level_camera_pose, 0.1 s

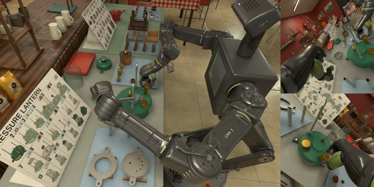R 69 682 746, 0 100 -1, -100 0 -8, 19, tips 17 23 125, 14 69 126, 7 44 73, -10 42 64, -22 40 58. L -106 563 526, -11 93 36, 29 37 -88, 28, tips 16 -17 107, 16 -76 108, 6 -44 74, -10 -40 66, -21 -39 59. Base. Camera 808, 4 71 71, 100 -5 0
R517670437500600499400500492019t500500500i500500500m500500500r500500500l500500500 L473641381489593536529537412028t500500500i500500500m500500500r500500500l500500500 B500500500

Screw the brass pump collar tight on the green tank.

R517671436500600499400500492021t489500500i509501500 L473641381489593535529537412028m500500499l499500500
